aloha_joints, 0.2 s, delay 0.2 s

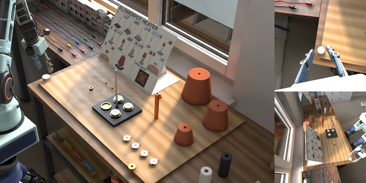R joints -41 43 8 104 -32 23 55, 436 379 87, 25 8 -97, 34 -94 0, 53. Torso joints 357. Base. Camera -378 -1082 1217, 55 56 -62, 71 -70 0
[-0.709, 0.753, 0.132, 1.817, -0.567, 0.393, 0.956, 0.38, 0.357, 0.000, 0.000, 0.000]

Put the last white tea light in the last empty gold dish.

[-0.709, 0.759, 0.128, 1.820, -0.569, 0.381, 0.957, 0.38, 0.357, 0.000, 0.000, 0.000]
